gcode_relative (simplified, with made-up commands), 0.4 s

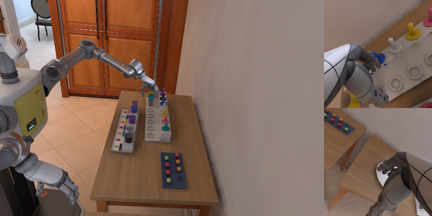R 406 -387 226, 0 0 -100, 100 0 0, 104, tips 9 -10 133, 25 112 135, 7 113 135, -11 113 131. L 623 557 128, 0 -1 -100, -100 -8 0, 64, tips 12 -10 134, 25 -91 136, 7 -91 135, -11 -43 71. Base. Camera 728 -884 908, 0 86 -52, 99 6 10

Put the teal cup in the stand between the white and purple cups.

T1 G91 G1 X0.1 Y0.4 Z0.1
T2 G91 G1 X9.3 Y60.8 Z-2.6 A0.2 B0.0 C0.7 S64.4
